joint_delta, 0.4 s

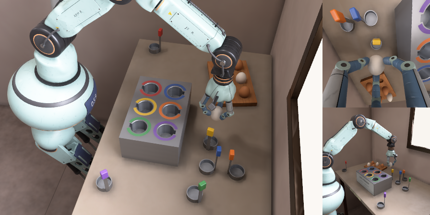R joints 15 35 81 3 57 -149, 543 -152 166, 0 0 -100, -67 75 1, 36, tips 0 -26 146, 22 13 146, -23 13 146. Torso joints 279. Base. Camera 446 -960 1088, -7 66 -75, 99 10 -1

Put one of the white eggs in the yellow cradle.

R509551524504425486485t500509497i486493494m514493494 B500500500
